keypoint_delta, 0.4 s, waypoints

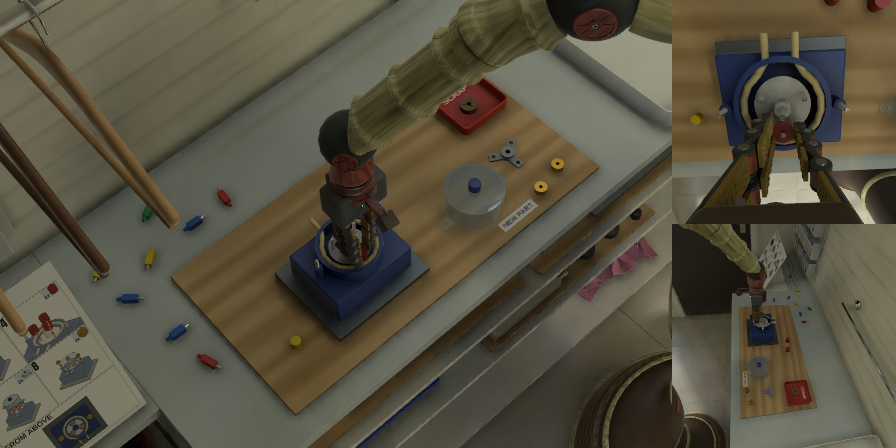R -57 1432 877, 1 100 0, 76 -1 65, 22. Camera 1563, -5 84 54, 100 7 0

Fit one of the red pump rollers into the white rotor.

R500500501490500492509500507
